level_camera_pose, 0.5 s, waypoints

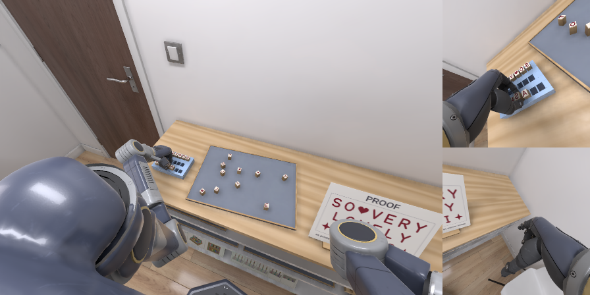R 537 444 -61, 0 100 0, 98 0 19, 72, tips 15 -12 123, 15 106 124, 6 44 75, -10 40 66, -22 39 60. L -240 652 497, 1 100 2, -36 2 -93, 5, tips 15 -34 125, 15 -62 126, 6 -45 64, -10 -41 58, -22 -41 53. Base. Head 32 47. Camera 700, 0 73 68, 100 0 0
R634611235500600500598500519072t500500500i500500500m500500500r500500500l500500500 L440663374501600502464502407005t500500500i500500500m500500500r500500500l500500500 B500500500 E500500

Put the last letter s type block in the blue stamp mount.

Rl500501501 L440663374501600502464502407000t500496499i501504498r500499500
